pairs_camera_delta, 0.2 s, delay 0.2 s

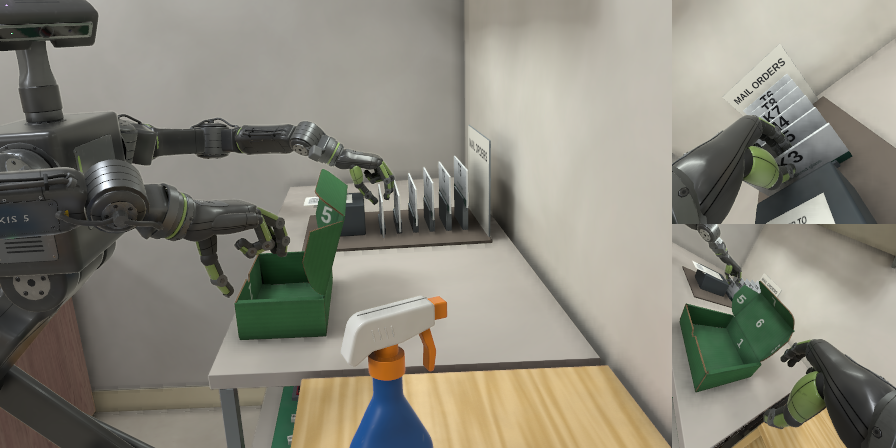R -115 59 835, 35 79 50, 70 -58 42, 76, tips 15 1 124, 24 92 125, 7 92 126, -10 40 66, -21 39 60. L 105 -66 1449, 41 88 25, -91 39 15, 14, tips 15 -32 125, 24 -62 125, 6 -61 125, -10 -40 66, -22 -39 59. Base. Camera 1272, -7 -95 -29

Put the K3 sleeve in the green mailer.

R: position x=+0 y=+0 z=+0 rotation rx=+0.0 ry=+0.1 rz=-0.1 grip=+1 thumb thumb_x=+0 thumb_y=+0 thumb_z=+0 index index_x=+0 index_y=+0 index_z=+0 middle middle_x=+0 middle_y=+0 middle_z=+0 ring ring_x=+0 ring_y=+0 ring_z=+0 little little_x=+1 little_y=+0 little_z=-1 | L: position x=+0 y=+1 z=+0 grip=-10 thumb thumb_x=+0 thumb_y=-6 thumb_z=+0 index index_x=+0 index_y=+5 index_z=+0 middle middle_x=+0 middle_y=+5 middle_z=+0 ring ring_x=+0 ring_y=+0 ring_z=+0 little little_x=+0 little_y=+0 little_z=+0 | base forward=+0 left=+0 turn_left=+0.0
